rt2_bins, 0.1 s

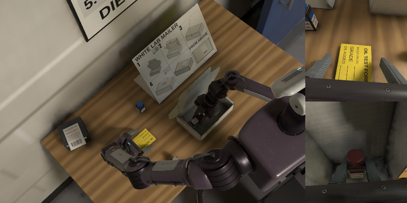R 393 49 845, -5 52 -85, -100 -9 1, 32. L 468 320 827, 11 -76 -65, -99 -15 0, 100. Base. Camera -64 447 2488, 37 -15 -92, -55 -83 -9

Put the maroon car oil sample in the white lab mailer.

0 128 128 123 128 128 128 212 128 128 125 128 128 128 23 128 128 128
